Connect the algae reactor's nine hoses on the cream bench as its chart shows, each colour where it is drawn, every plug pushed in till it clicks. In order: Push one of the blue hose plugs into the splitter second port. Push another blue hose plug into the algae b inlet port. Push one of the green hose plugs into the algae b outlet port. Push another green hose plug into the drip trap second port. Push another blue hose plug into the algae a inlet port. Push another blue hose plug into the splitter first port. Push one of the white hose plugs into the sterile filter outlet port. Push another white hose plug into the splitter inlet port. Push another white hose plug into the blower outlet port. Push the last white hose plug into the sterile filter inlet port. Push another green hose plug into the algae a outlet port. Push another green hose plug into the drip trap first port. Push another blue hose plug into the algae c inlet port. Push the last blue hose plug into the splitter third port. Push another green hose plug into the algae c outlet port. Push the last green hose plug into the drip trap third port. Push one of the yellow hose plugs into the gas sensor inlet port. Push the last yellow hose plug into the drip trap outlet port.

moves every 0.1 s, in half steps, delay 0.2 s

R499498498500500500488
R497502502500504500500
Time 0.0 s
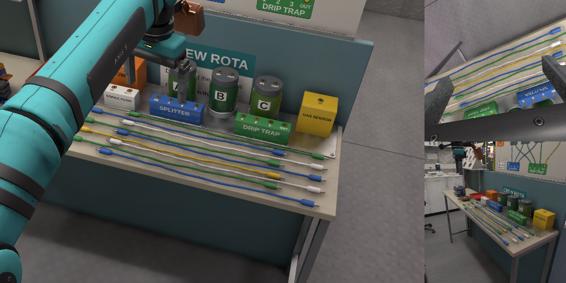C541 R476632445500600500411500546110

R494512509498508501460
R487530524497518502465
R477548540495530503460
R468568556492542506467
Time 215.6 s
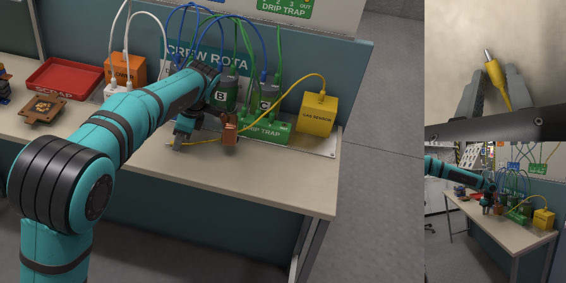C541 R485710490477597503513500599026

hold
hold
hold
hold
hold
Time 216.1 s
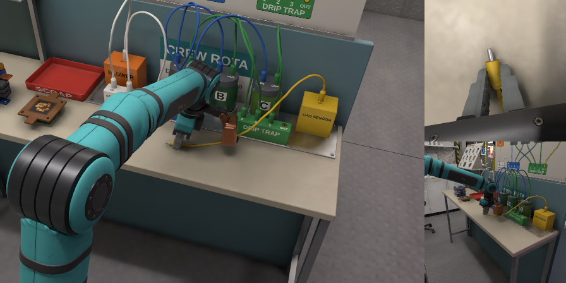C541 R485710490477597503513500599014

hold
hold
R502496499
hold
hold
R500498497
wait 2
R499490498
R500482497
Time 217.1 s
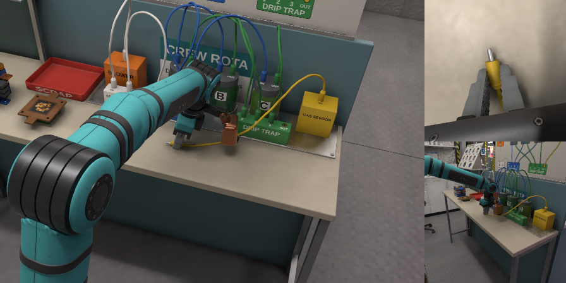C541 R486710490477597503513500599014

R506470491500494497500
R516462481501484494500
R532460466500470490500
R546462451499456484500
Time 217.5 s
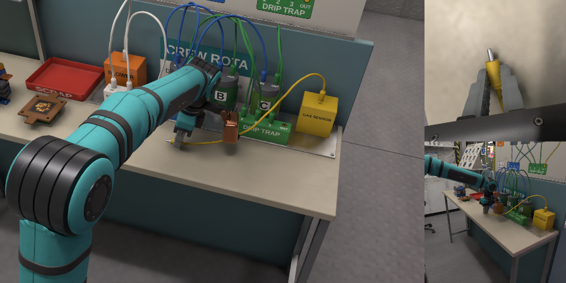C541 R486707489477597503511500599014

R559466437501444480500
R566470430503438476500
R569472425507434475500
R569474425509434474500
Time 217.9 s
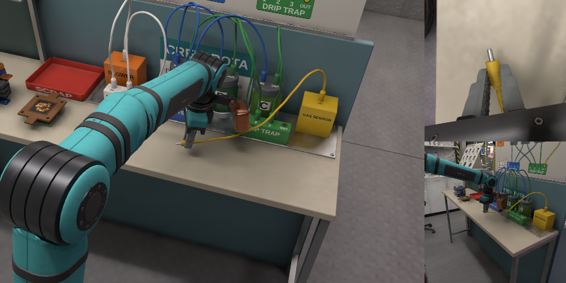C541 R494701481487599498483500599014

R570474429510432476500
R571476434513434476500
R569476442517434479500
R571476451520434479500
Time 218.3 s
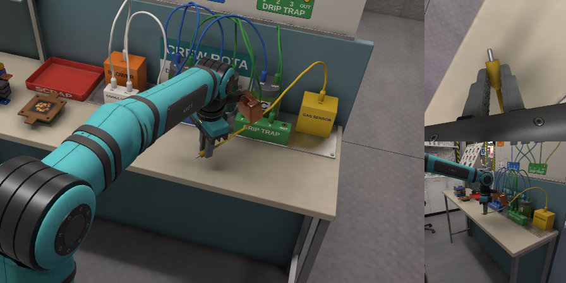C541 R507697468501600501445500584014

R574476466524436478500
R577476481528440478500
R578478497535444480500
R579478508539448483500
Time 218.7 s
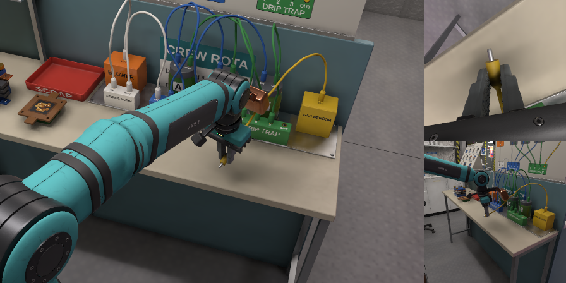C541 R520693460510598516417500555014

R579480516540452484500
R577480520541456486500
R572480523542460490500
R569478525541464493500
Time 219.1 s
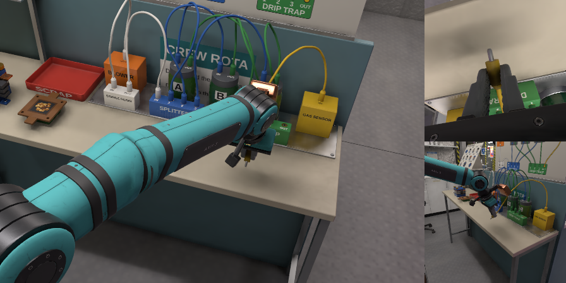C541 R534690462511590542403500526014

R565478530544466496500
R564476536547466497500
R564476543552466501500
R566474549556466503500
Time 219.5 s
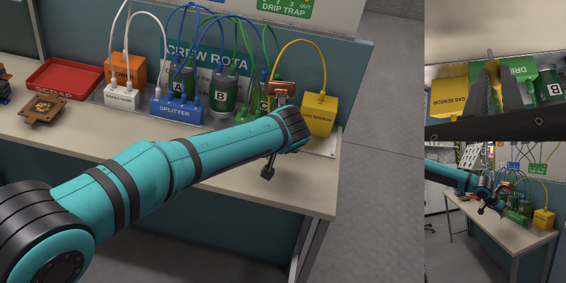C541 R547686468500574568400500501014

R568472555561466507500
R567472561560466509500
R555476569554470511500
R537486577544474511500
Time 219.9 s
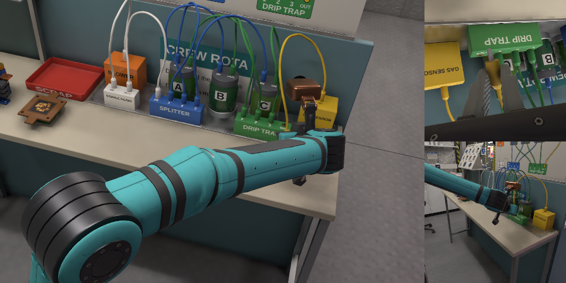C541 R560681477483547587402500480014

R509500586530480508500
R488512588519488506500
R477518579
R477518562
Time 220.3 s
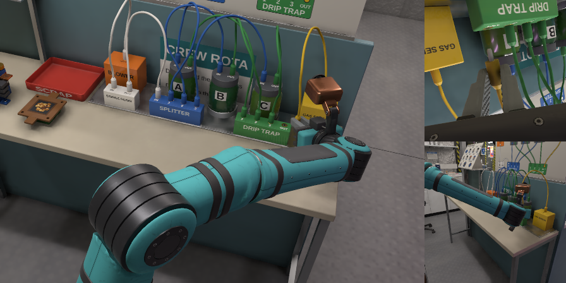C541 R565681490470528591405501469014

R483514541
R488510525
hold
hold
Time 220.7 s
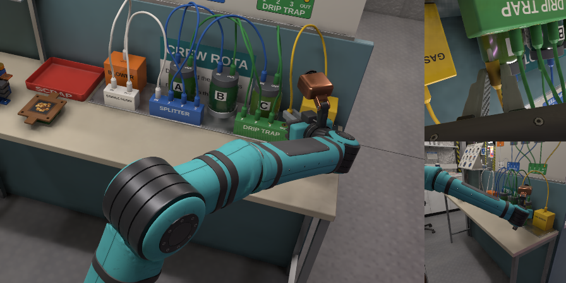C541 R562684500469525592405500467014

R496498501
hold
hold
hold
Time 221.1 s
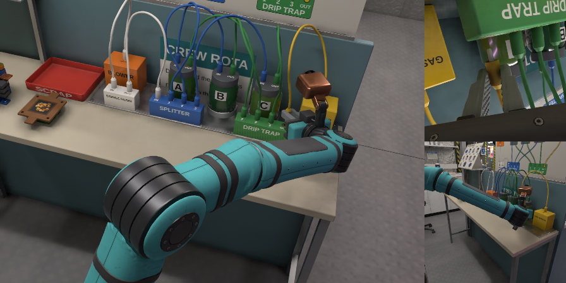C541 R561685501469525592405500467014

hold
hold
R496496501
hold
